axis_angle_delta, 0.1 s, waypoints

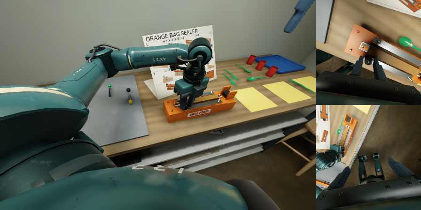R 411 -65 384, 0 0 -100, 0 -100 0, 110. L 437 141 88, 0 0 -100, 89 -45 0, 29. Base. Head 34 46. Camera 96 46 431, 57 39 -72, 57 -82 0

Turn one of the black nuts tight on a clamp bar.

left position: -0.1 -0.1 0.0; rotation: 0.00 0.00 1.00 25.2; gripper: 1.6
base: 0.0 0.0 0.0
head: -0.4 -0.3
